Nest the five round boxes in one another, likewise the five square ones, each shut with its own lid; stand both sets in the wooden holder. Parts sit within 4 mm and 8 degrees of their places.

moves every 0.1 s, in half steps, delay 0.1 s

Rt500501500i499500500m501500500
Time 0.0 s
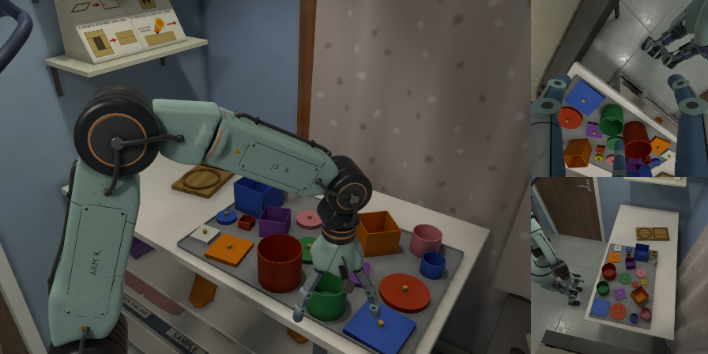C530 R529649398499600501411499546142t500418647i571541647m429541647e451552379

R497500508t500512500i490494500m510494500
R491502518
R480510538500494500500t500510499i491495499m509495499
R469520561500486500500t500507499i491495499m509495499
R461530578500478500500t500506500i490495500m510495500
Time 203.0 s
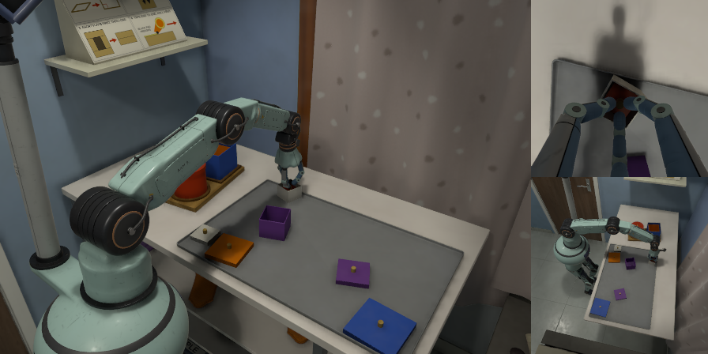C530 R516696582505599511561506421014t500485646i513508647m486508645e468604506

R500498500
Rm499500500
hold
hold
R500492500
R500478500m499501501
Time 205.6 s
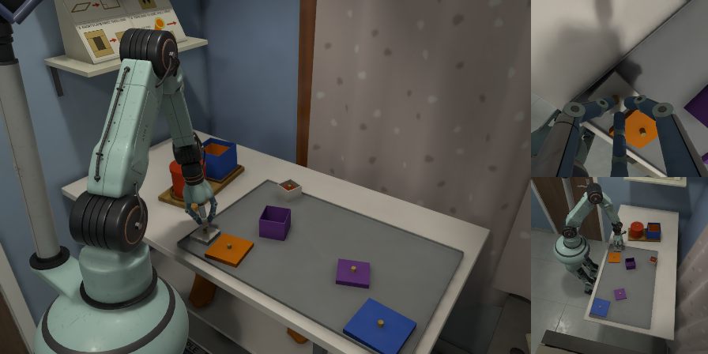C530 R446697524511599498596489474017t500484646i514508646m486508646e434555490

R499500498
hold
hold
R500506500
R500516500
R502522499497502499500
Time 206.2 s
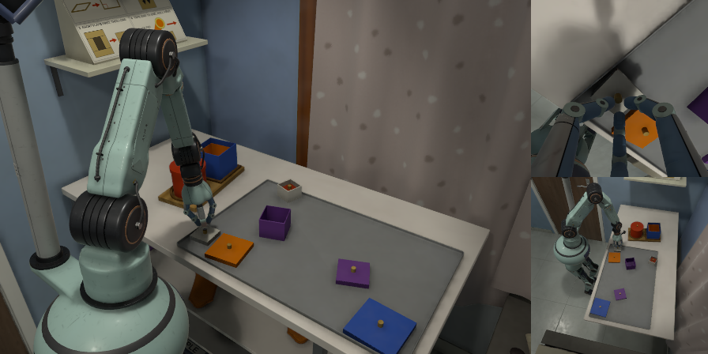C530 R446697523511599497596489474017t500484646i514508646m486508646e434555490

R502524499
R500524500500500500500
R499520498
R500512500
hold
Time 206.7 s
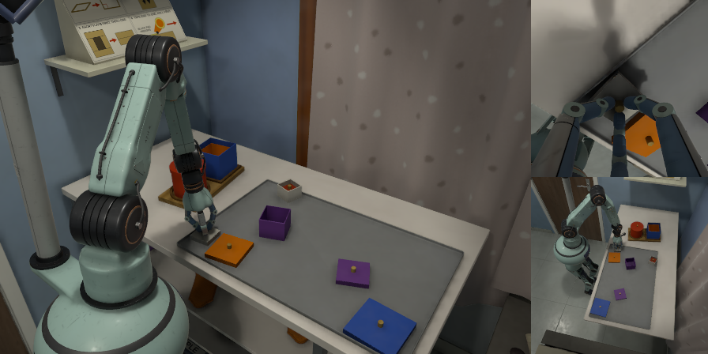C530 R446703523511599496596488473017t500484646i514508646m486508646e435559495

hold
Rm501500500
Rt500502501i497498500m504498500
hold
Rt500503501i496498500m502499500
Rt500503501i498499500m500500499
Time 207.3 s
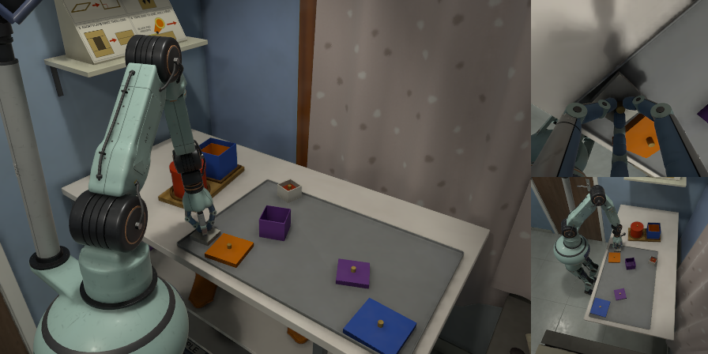C530 R446704523511599497596489473012t500488646i512507646m487507647e435559495

Rt500498501i499500500m502499499
Rt500503498i493496496m509495495
Rt500507496i487493492m515491492
R502504499t500510495i484491490m518490490
Rt500510495m517491490
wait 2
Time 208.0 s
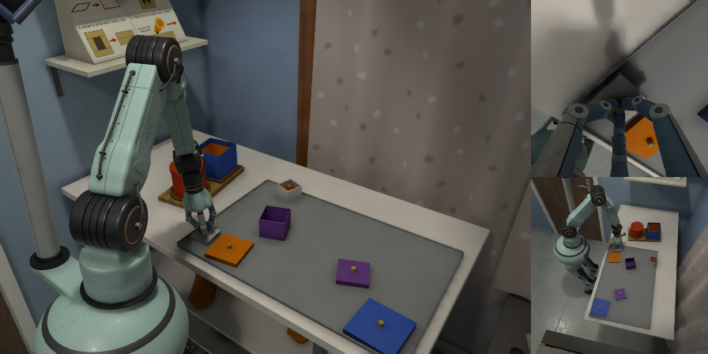C530 R446704523511599497596489473008t500490645i511506646m489506646e435560495

R500490500
R504476505
R521464521500496500500
R539460541500490500500
R555462556500482500500
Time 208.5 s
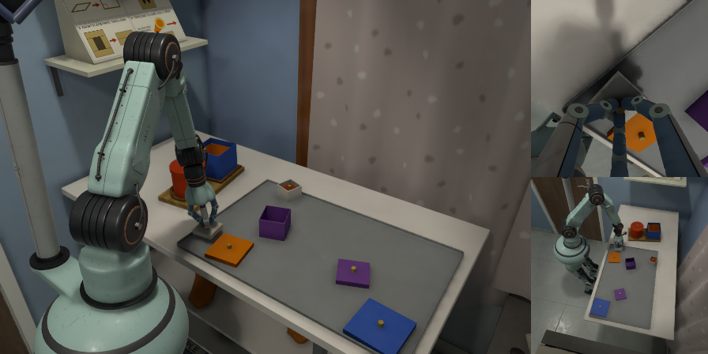C530 R449698526511599497596489475008t500489645i511505646m489506646e435557492

R567464564500472500500
R567470559500466500500
R560478554499466498500
R559482552499464498500
R558486548500464500500
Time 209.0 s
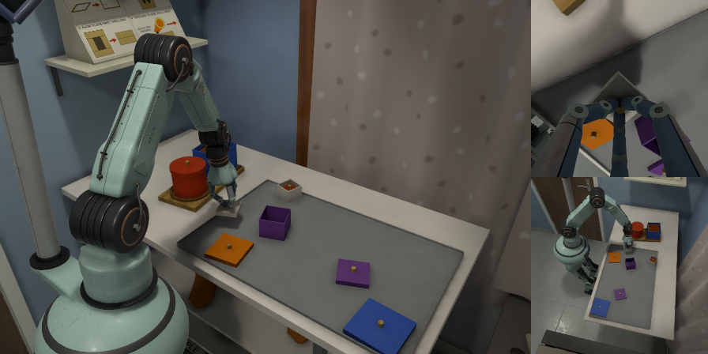C530 R466690542511599500599489503008t500490645i511505646m489506646e441558491

R554488545502466499500
R554490541502466499500
R554492541500464500500
R554494541500464500500
R555496543502466499500
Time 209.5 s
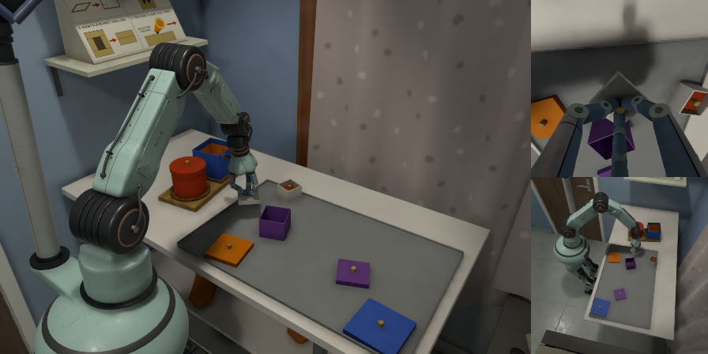C530 R481687554510599503593490536008t500490645i511505646m489506646e448564494

R557496542502466499500
R558498544500466500500i484493491m516491491
R561500546500466500500
R568502550500466500500
R574502554500466500500
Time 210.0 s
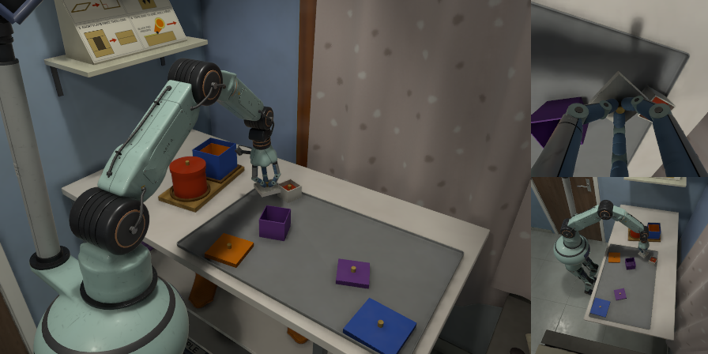C530 R496687566507600506578490561008t500489645i511505646m489506646e456574499

R575502557502472499500
R573504557502480499500
R553502543501488497500
R532500527501496497500
R513498514
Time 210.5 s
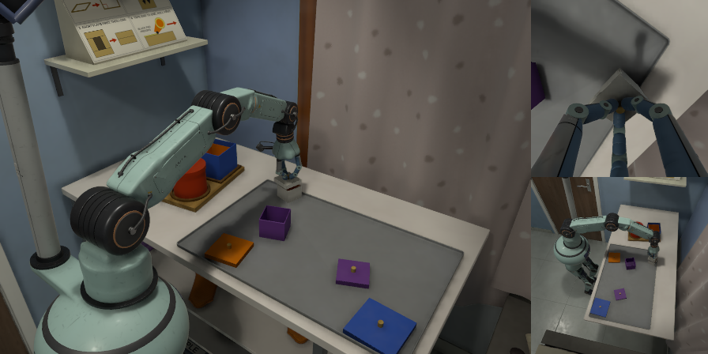C530 R515688580506600508562490578008t500489645i511505646m489506646e466597505

hold
R501498502
hold
R500502500
R500510500498500496500
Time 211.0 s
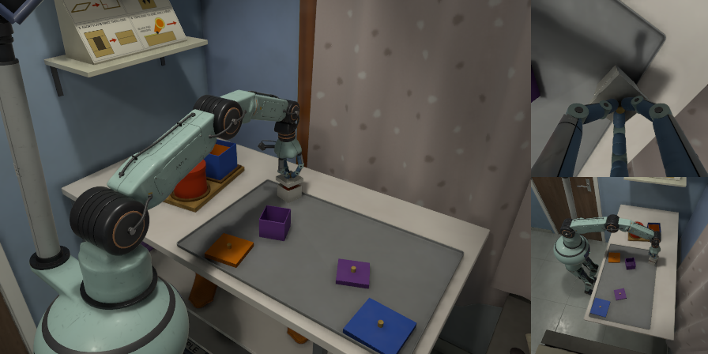C530 R516687581506599508562490577008t500489645i511505646m489506646e467600506

R499518503499502494500
R499522503
R500524500499500498500
R500524500
R500522500
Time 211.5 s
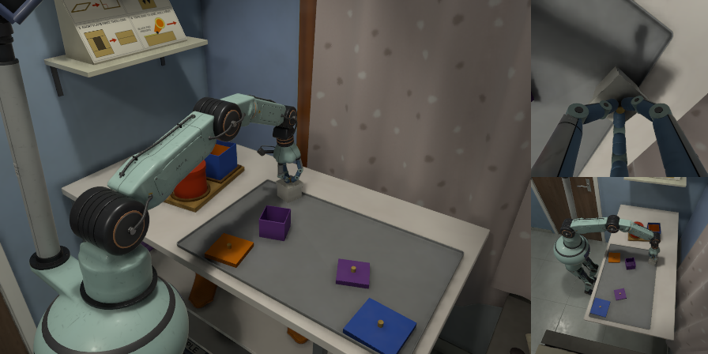C530 R516692581509599507563489577008t500489645i511505646m489506646e466602507

R500520500
R500520500
R501514502
hold
hold
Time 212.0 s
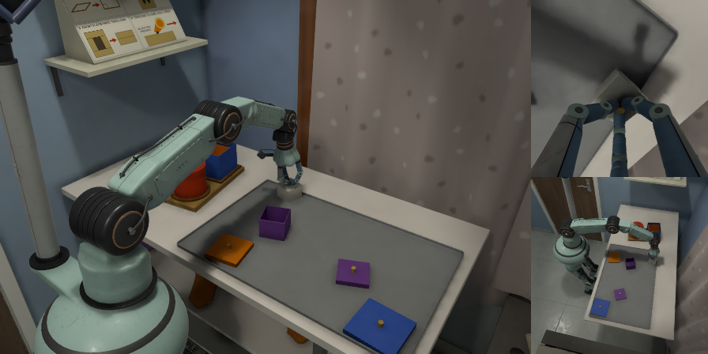C530 R516695581509599507563488577008t500490645i511506646m489506646e466604508

R501502502
R500488500
R498472490
R495456476500498500500
R491450453500488500500
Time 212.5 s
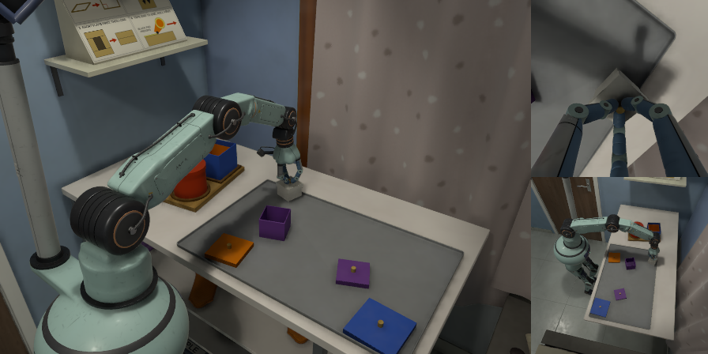C530 R516693581509599507563489577008t500490645i511506646m489506646e466601507

R487450435500478500500
R484454428500472500500
R481460431500470500500
R483464435500468500500
R482470438498468501500i484494491m517492490
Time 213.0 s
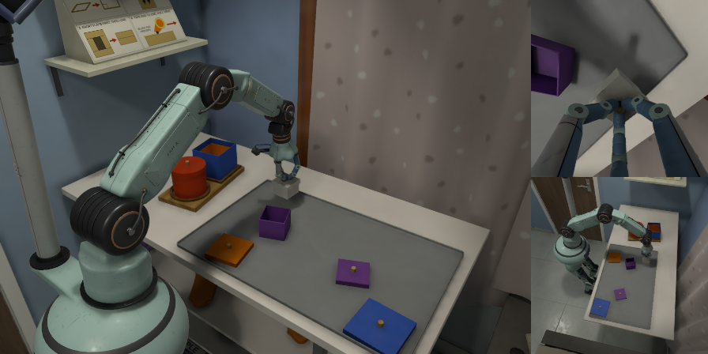C530 R512679563508599511543487589008t500490645i511506646m489506646e463576495

R481476436498468501500
R481480436498468501500
R480484430498468501500
R480490423500470500500
R481496421501476502500
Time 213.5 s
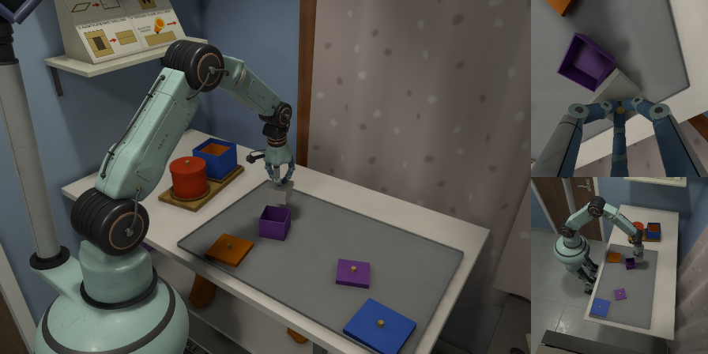C530 R507673546505599512516487598008t500490645i511506646m489506646e459561483

R482500424499482503500
R487502444498490501500
R493502466
R496502486
hold
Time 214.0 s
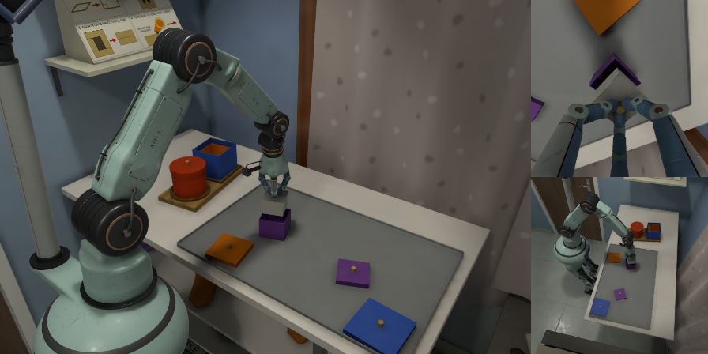C530 R503673529503599513503487599008t500490645i511506646m489506646e456553474

hold
hold
R502512499
R501524497498498501500
R502538499
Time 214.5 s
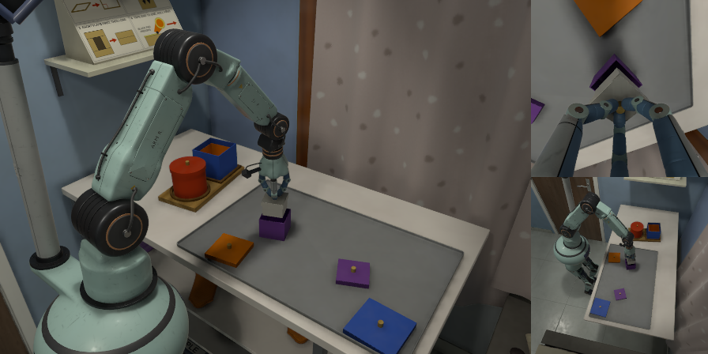C530 R503675529502599513503487599008t500490645i511506646m489506646e457553474

R501548502
R500560500
R500562500
R500550500
R500536500
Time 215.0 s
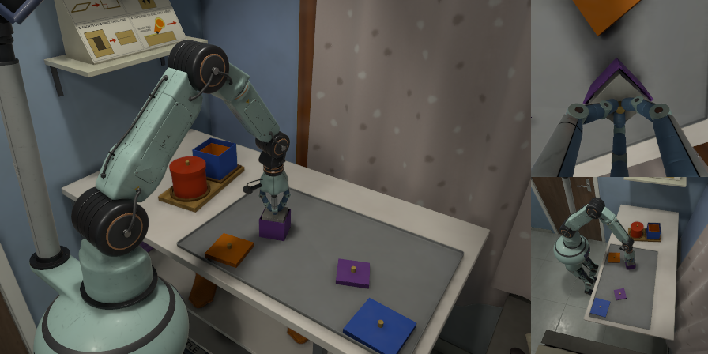C530 R503688529502599512502488599008t500490645i511506646m489506646e462560480

R500518500
hold
hold
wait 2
R499500498500502500500
R499502498
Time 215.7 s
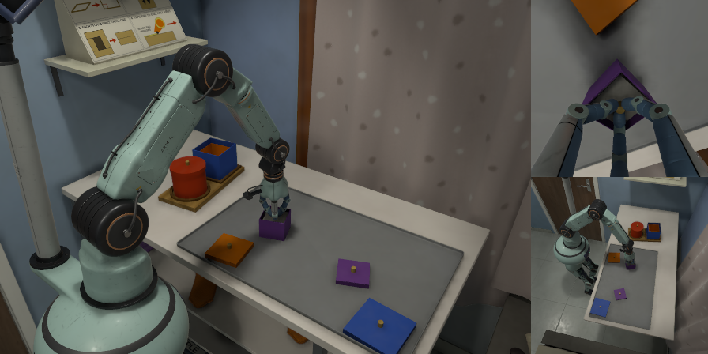C530 R503693529502599512502488599008t500490645i511506646m489506646e464563482

R498504501
R498504501
R500502500
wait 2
Rt500507496i488495494m513494493
Rt500503499i496498498m505498498
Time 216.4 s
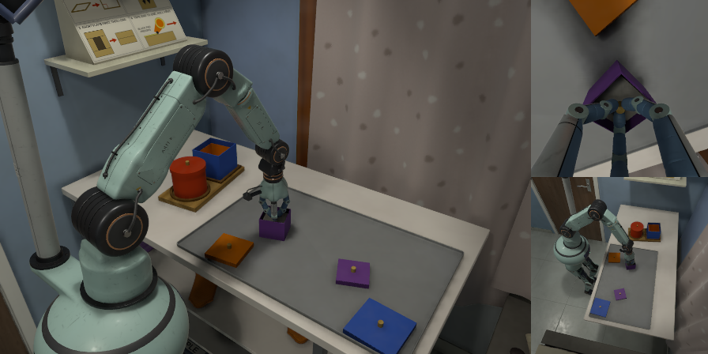C530 R502694529502599512503488599008t500490645i511506646m489506646e464563482

Rt500499500i501501500m499500500
R500496500t500498500i501501500m499501500
R500492500
R500490500
R500490500t500499500i501501500m499501500
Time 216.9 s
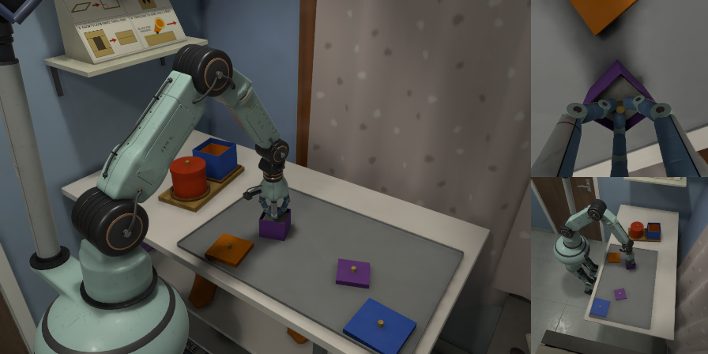C530 R503693529502599512503488599012t500487645i513507646m487508647e464562482

R500492500t500498500m498501500
R500494500t500497501i502501500
Rt500497501
Rt500497501
hold
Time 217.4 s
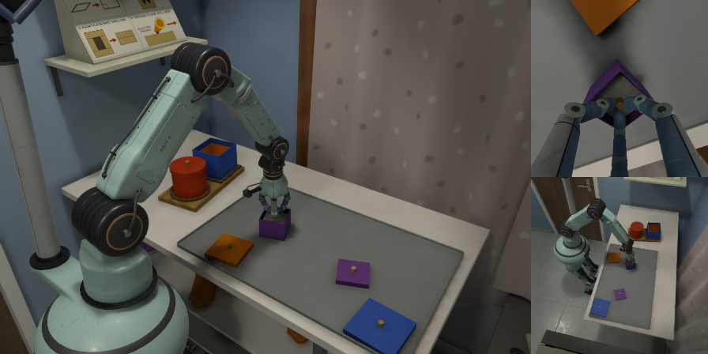C530 R502691529502599512503488599017t500484646i514508646m485509647e463561481

hold
R500486500i501501500
R501474497
R512472488
R528480476
R553488458498502501500
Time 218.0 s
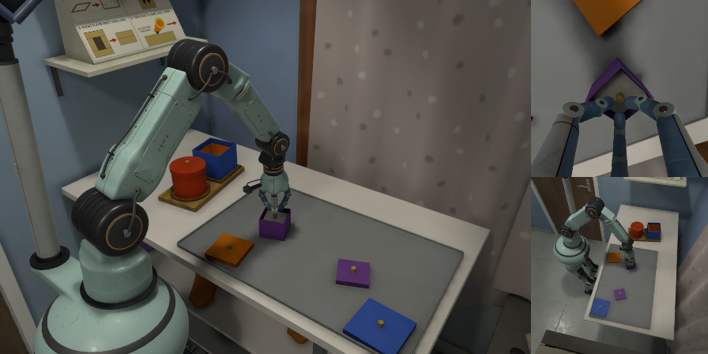C530 R503687528502599512503488599019t500483646i515509646m485509647e462559479

R570496443496506502500m501499499
R580502434496508500500t500503498i496497498m506497497
R582506431494510501500t500499500i501500500m501499500
R581512431492510502500t500502500i497498499m504498499
R581516431492510502500t500505498i494497497m506496497
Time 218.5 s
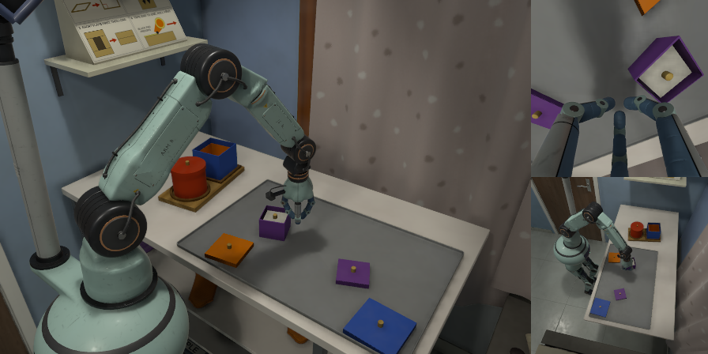C530 R522686512502600509508491599014t500484645i514508645m488507645e471561472

R577520433492510502500t500509496i490494495m510494494
R576522431492512502500t500498501i502501502m495502502
R575526430492510502500
R573528429492508502500
R567526431494508501500m497502501
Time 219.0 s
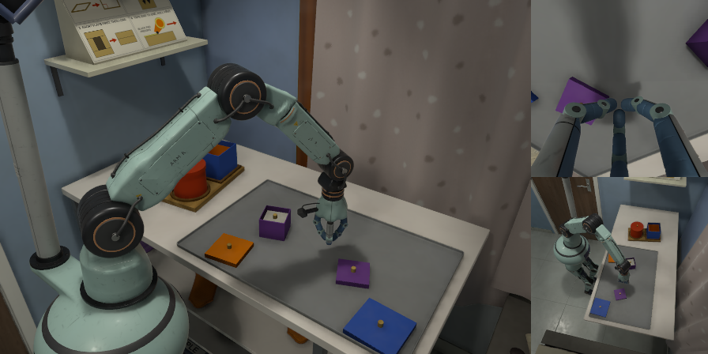C530 R541691495500600503518497598007t500487645i510505644m491505644e484571465

R559522437
R542514454
R527506472
R512502488
hold
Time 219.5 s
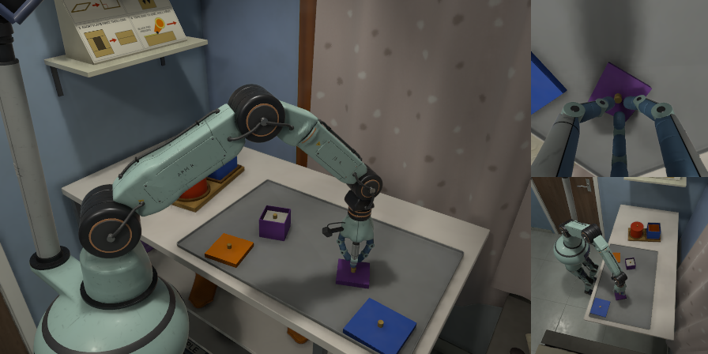C530 R557697478499600500522501598016t500484646i514508647m486508646e493579459

hold
hold
hold
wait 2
R500498500
hold
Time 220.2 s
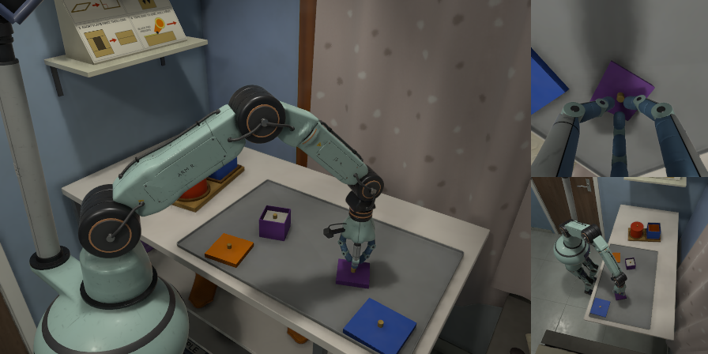C530 R558697478499600499522501598016t500483646i514508647m486508646e493579459

hold
hold
R501512502500502500500
R499522503
R498528501
R498528501
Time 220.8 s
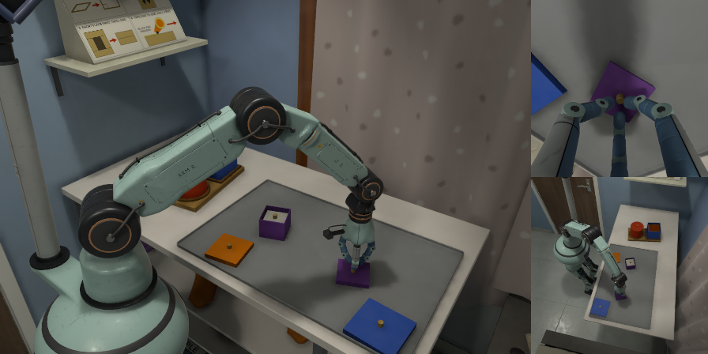C530 R558699478499600499522501597016t500484646i514508647m486508646e494580459

R498526501
R500518500
R500510500
hold
Ri501501500
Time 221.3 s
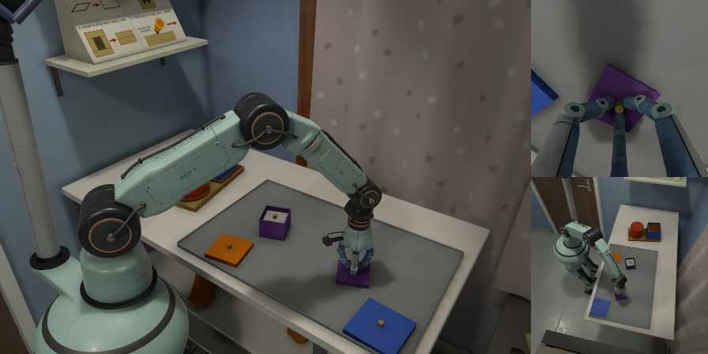C530 R557704478499600500522501597016t500483646i514507646m486508646e495583460

hold
Rt500505500i496499500m504498500
Rt500504500
Rt500505500
Rt500501500i499500500m501500500
Rt500505498i494496497m506497497
Rt500510495i488493493m512493493
Rt500513493i484491490m516491490
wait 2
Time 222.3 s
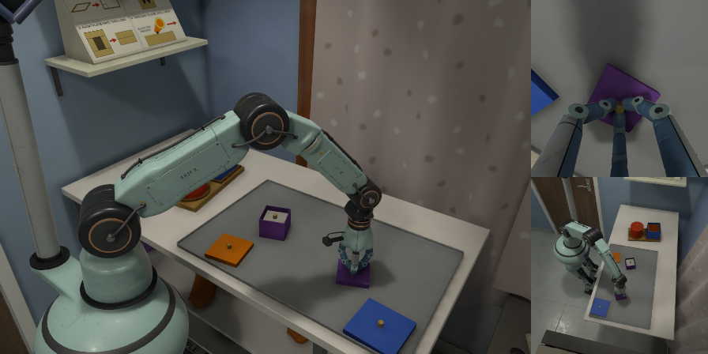C530 R557704478499600499522501597009t500488646i511506646m489506646e495584460

R500488500t500511494
R501470502
R505440506500504500500
R510416511500506500500
R514406516500508500500
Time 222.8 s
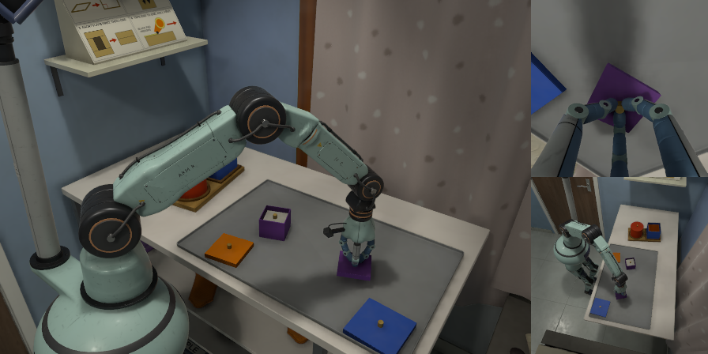C530 R558695479499600500524501597008t500488646i510506646m490506646e493580459

R516412515498508501500
R514432511
R510458507500502500500
R504482503
hold
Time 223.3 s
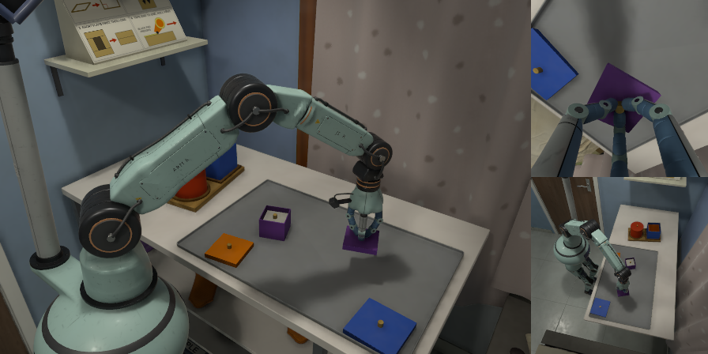C530 R561677482499600499528501596008t500488646i510506646m490506646e489573459

R500500500
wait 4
R499502498
hold
hold
hold
B500501500
B500504500
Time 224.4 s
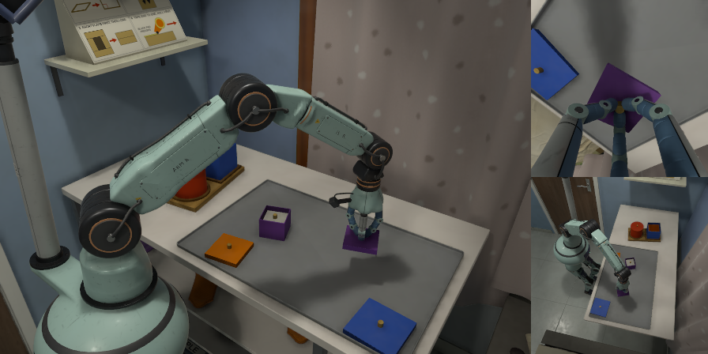C530 R561677482499600499528501596008t500488646i510506646m490506646e489573459

B500508500
B500512500
B500516500
B500520500
B500523500
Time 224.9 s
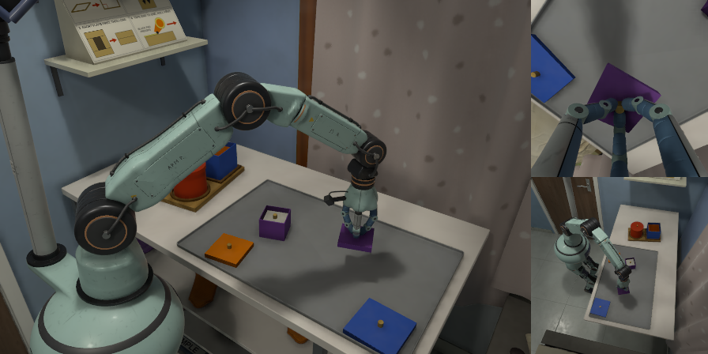C530 R558677485499600499528501596008t500488646i510506646m490506646e485573462

B500526500
B500530500
B500532500
B499533500
B499535500
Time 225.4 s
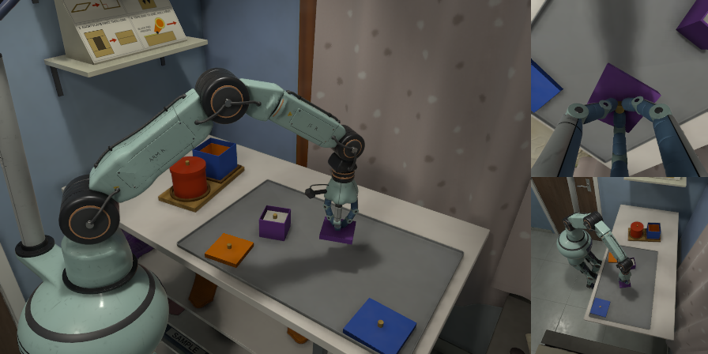C530 R545677494499600499528501596008t500488646i510506646m490506646e473573471

B500537500
B500538500
B500538500
B500537500
R502500499 B500536500
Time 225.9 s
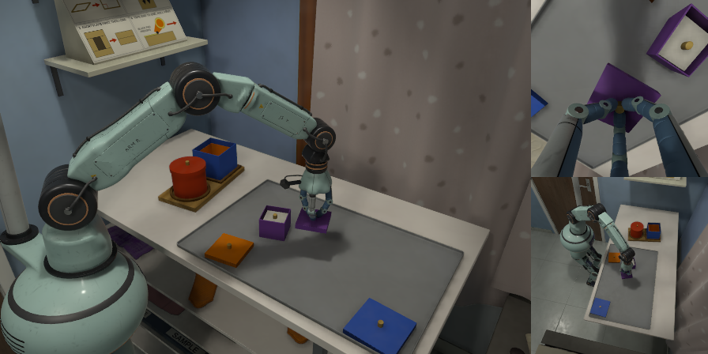C530 R529677507499600499528501596008t500488646i510506646m490506646e457573483

B500536500
B500534500
B500532500
B499530500
B499527500
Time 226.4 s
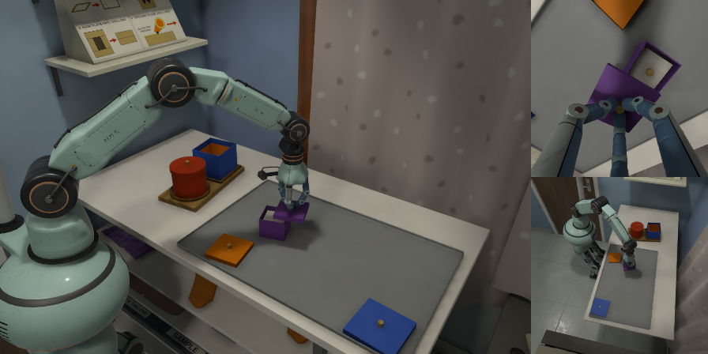C530 R514677518499600499528501596008t500488646i510506646m490506646e442573495

B500524500
B500521500
B500517500
B500513500
B500508500
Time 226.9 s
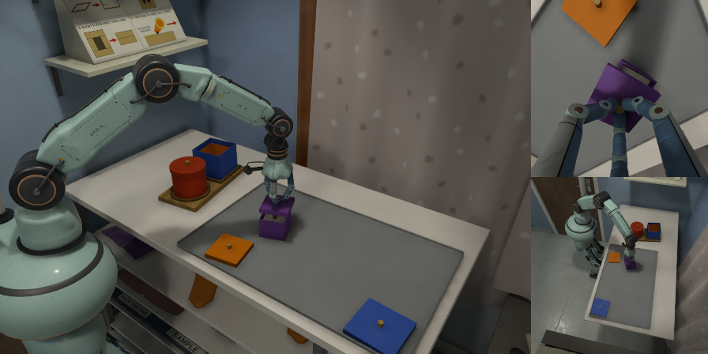C530 R505677525499600499528501596008t500488646i510506646m490506646e431573502

B500504500
hold
hold
hold
hold
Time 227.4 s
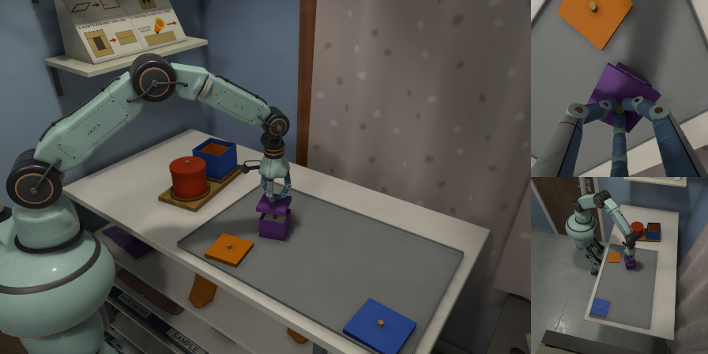C530 R502677527499600499528501596008t500488646i510506646m490506646e430573503

hold
R502492508
R502488514
R502510519
R502534519502500499500
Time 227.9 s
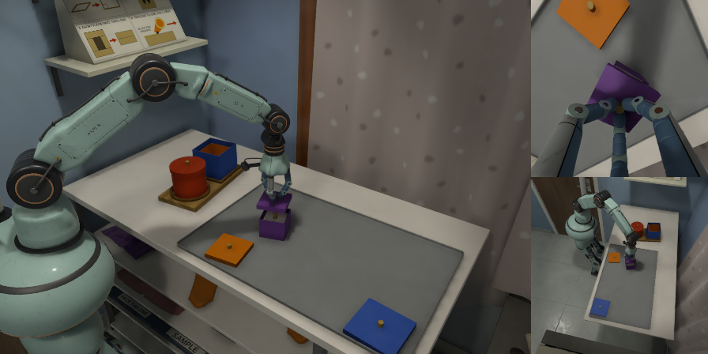C530 R503675529499600499528501596008t500488646i510506646m490506646e429573504

R502538508
R500526496
R499514494
hold
R500500500500498500500
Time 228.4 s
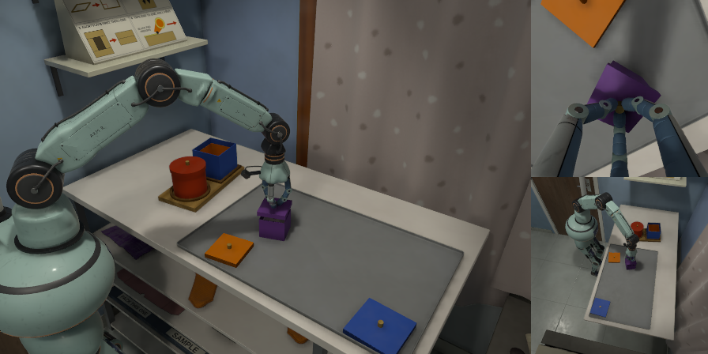C530 R503683530499600500528500596008t500488646i510506646m490506646e431577505

hold
hold
R502510499
R502520499
R502522499
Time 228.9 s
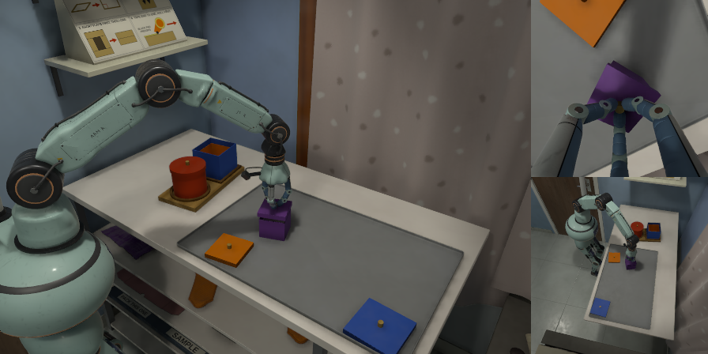C530 R503684530499600500528500596008t500488646i510506646m490506646e432577505

R500522500
R500522500
R500520500
R500520500
R500522500
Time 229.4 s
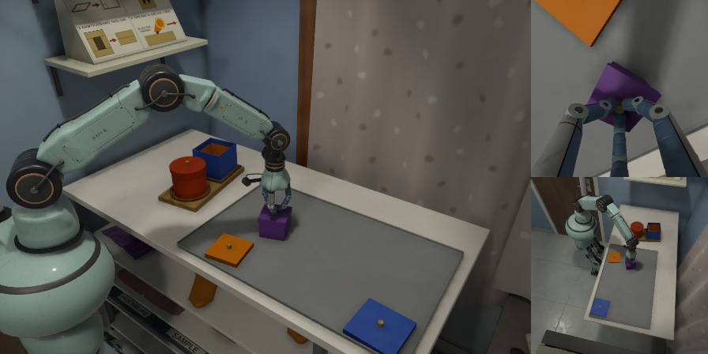C530 R503689530499600500528500596008t500488646i510506646m490506646e433580506

hold
hold
R500504500
R500494500
R500486500
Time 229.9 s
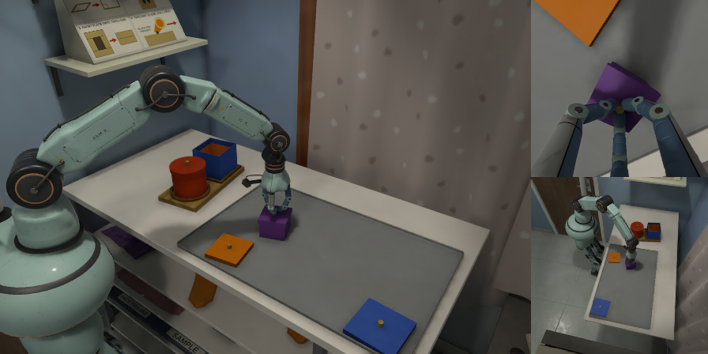C530 R503690530499600500528500596008t500488646i510506646m490506646e434581506

R500480500
R500484500
hold
hold
hold
hold
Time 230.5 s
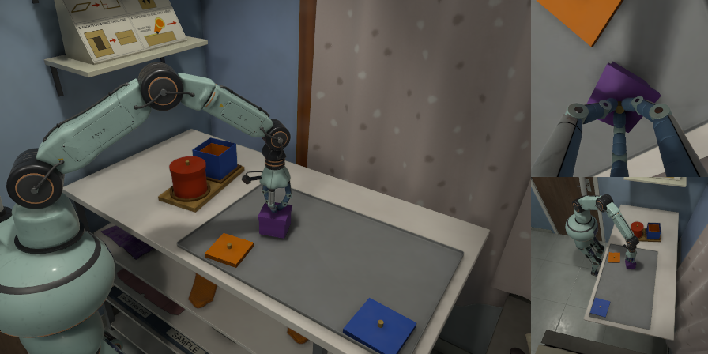C530 R503687530499600500528500596008t500488646i510506646m490506646e433579506

hold
hold
R500498500
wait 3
R496488506
R491476513
R478462533
R465454554
R457450569500502500500
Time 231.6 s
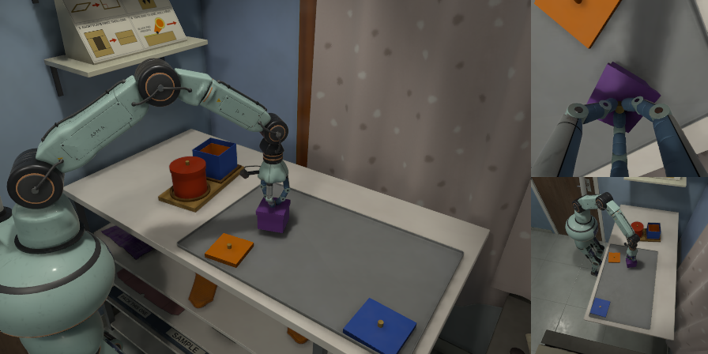C530 R501682534499600500528500596008t500488646i510506646m490506646e430576507

R450448578
R450452581501504502500
R450454581501506502500
R450458581500506500500
R449460584500506500500
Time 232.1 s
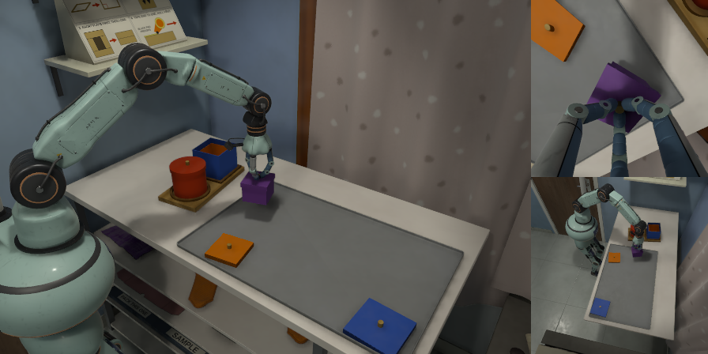C530 R488669554499600500531500595008t500488646i510506646m490506646e420568515

R447462584501506502500
R447466584501508502500
R447470584502508499500
R446474587502508499500i486491491m514491491
R446476587500508500500
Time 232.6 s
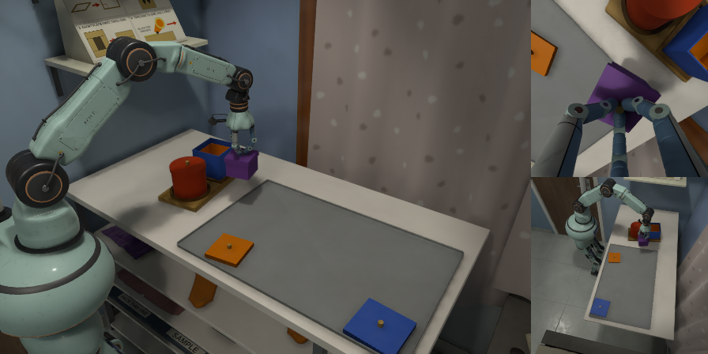C530 R475660575499600500536501593008t500488646i510506646m490506646e412567524

R446480587500508500500
R446482587501508502500
R444486588501506502500
R446492587502506499500
R444496588502506499500
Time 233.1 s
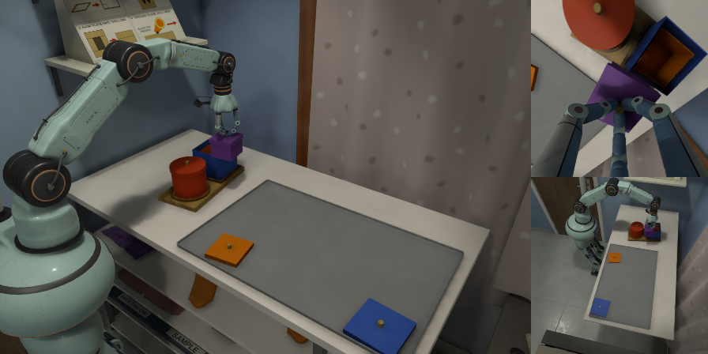C530 R458654602499600499543501590008t500488646i510506646m490506646e406572536

R449498584500504500500
R453502575500504500500
R465504554
R479502532
R492502515
